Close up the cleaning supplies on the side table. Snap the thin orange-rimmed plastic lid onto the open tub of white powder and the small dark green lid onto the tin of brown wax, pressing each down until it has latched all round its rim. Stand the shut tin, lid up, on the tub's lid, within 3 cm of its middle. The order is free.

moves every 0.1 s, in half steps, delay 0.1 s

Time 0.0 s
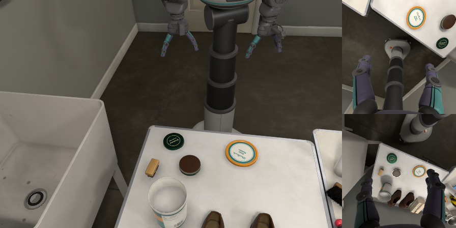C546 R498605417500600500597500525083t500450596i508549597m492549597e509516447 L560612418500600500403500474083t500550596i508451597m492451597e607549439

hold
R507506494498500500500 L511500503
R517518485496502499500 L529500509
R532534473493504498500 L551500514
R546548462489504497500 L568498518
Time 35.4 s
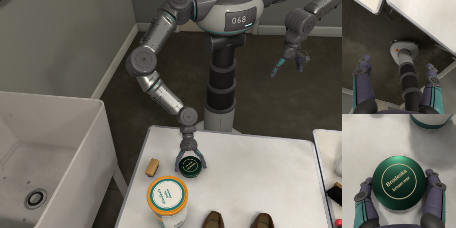C546 R501689372501578437400495492078t500455596i508544597m492544597e468617422 L584637425500600500403500474083t500550596i508451597m492451597e628573452

Rt500507501i500499500m500499500
Rt500506502i500495501m500498501
Rt500513503i500489503m500492503
Rt500516502i500484503m500485503
R500496500m500486502
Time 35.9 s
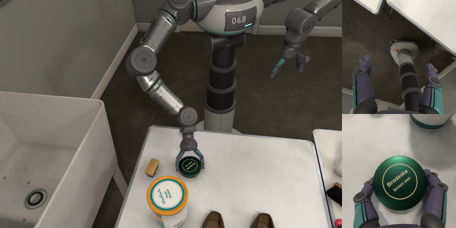C546 R501689372501578437400495492071t500460597i508542597m492541598e467617422 L584637425500600500403500474083t500550596i508451597m492451597e628573452

R500478498t500517500i500483501m500485501
R499456494499500502500
R496432493e475468506
R495414489500502500500
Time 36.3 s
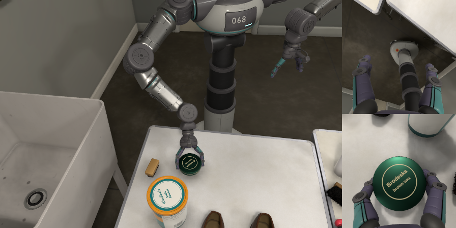C546 R500680371500578437400493493069t500460596i508541597m492540598e464612423 L584637425500600500403500474083t500550596i508451597m492451597e628573452

R494404485500504500500
R493402481500506500500
R490406476500508500500
R485412465500508500500
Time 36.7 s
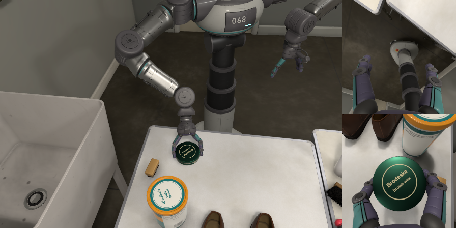C546 R498660367497578437400494497069t500460596i508541597m492540597e460602424 L584637425500600500403500474083t500550596i508451597m492451597e628573452

R476432444500508500500
R467456426500508500500
R462480413
R461496411500504500500e542508469
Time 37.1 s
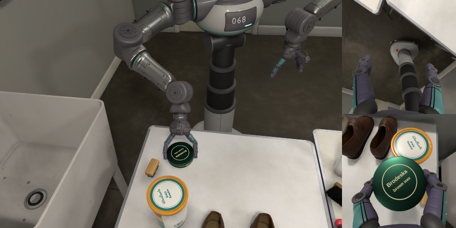C546 R493650355494578438400494502069t500460596i508541597m492540597e461598423 L584637425500600500403500474083t500550596i508451597m492451597e628573452

R464502416500504500500e549518467
R466504424498504500500
R473502443
R480500462
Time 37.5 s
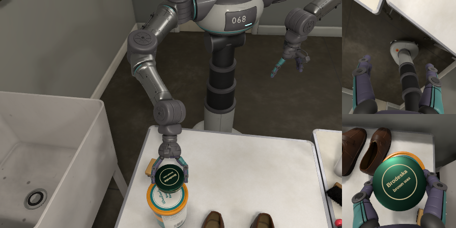C546 R486650337493578438400494504069t500460596i508541597m492540597e471601416 L584637425500600500403500474083t500550596i508451597m492451597e628573452

R489500480500502500500
hold
hold
hold
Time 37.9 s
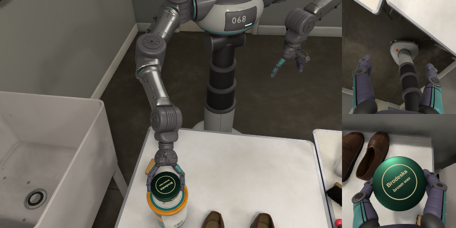C546 R484650334492578438400494505069t500460596i508541597m492540597e477603413 L584637425500600500403500474083t500550596i508451597m492451597e628573452

hold
R500510500
R500522500
R500524502
R500520502
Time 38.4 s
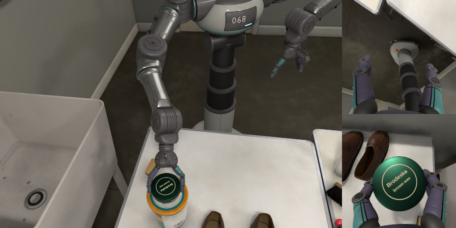C546 R484653334492578438400494505069t500460596i508541597m492540597e478604413 L584637425500600500403500474083t500550596i508451597m492451597e628573452

R500516500
R500512500
hold
hold
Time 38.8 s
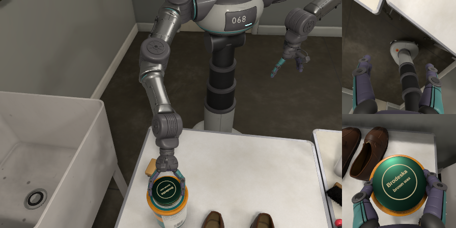C546 R484657334492578438400494505069t500460596i508541597m492540597e480606413 L584637425500600500403500474083t500550596i508451597m492451597e628573452

hold
Rt500508501i500492501m500494501
Rt500501500i500500501m500500501
Rt500499500i500501500m500501500
hold
Rt500500501i500500501m500500501
Rt500500501i500501500
Rt500496500i500504500m500504500
Rt500493500i500505500m500506500
Rt500492499m500506499
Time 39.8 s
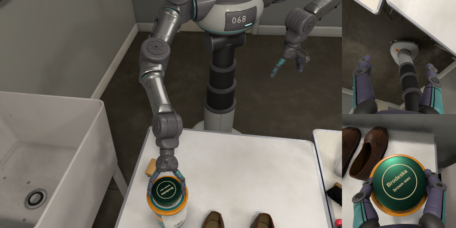C546 R484657334492578438400494505078t500456596i508545597m492544598e480606413 L584637425500600500403500474083t500550596i508451597m492451597e628573452

Rt500496500m500503499
hold
Rt500501501
R501488504t500501500
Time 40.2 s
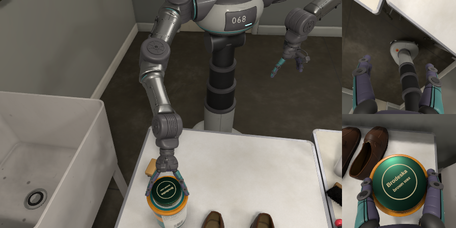C546 R484657334492578438400494505083t500449596i508549597m492550597e480606413 L584637425500600500403500474083t500550596i508451597m492451597e628573452

R500468510
R502450526
R506442550m500499500
R509442568
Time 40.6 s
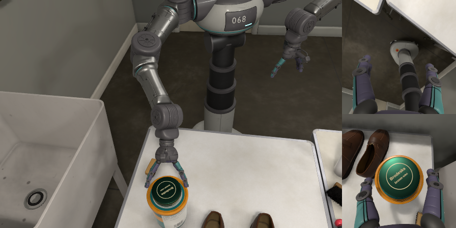C546 R484649338492578438400494505083t500450596i508549597m492550597e474602415 L584637425500600500403500474083t500550596i508451597m492451597e628573452

R509450576
R509462570
R509474551
R505484530
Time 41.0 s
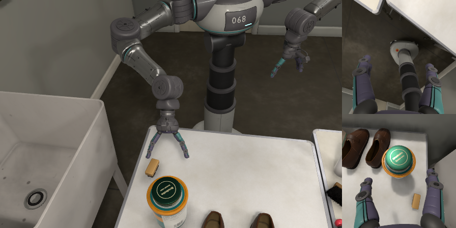C546 R486639353492577437400494505083t500450596i508549597m492549597e459594425 L584637425500600500403500474083t500550596i508451597m492451597e628573452

R503492512
hold
hold
R500500500
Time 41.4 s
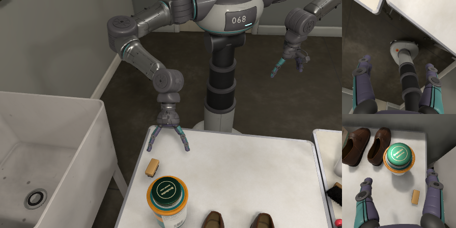C546 R486638355492578437400494505083t500450596i508549597m492549597e458594426 L584637425500600500403500474083t500550596i508451597m492451597e628573452

hold
hold
hold
hold
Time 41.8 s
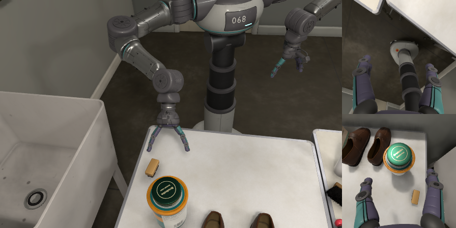C546 R486638355492578437400494505083t500450596i508549597m492549597e458594426 L584637425500600500403500474083t500550596i508451597m492451597e628573452

hold
hold
hold
hold
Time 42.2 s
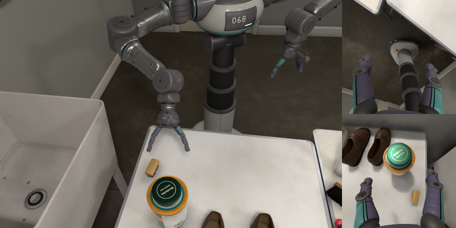C546 R486638355492578437400494505083t500450596i508549597m492549597e458594426 L584637425500600500403500474083t500550596i508451597m492451597e628573452

done
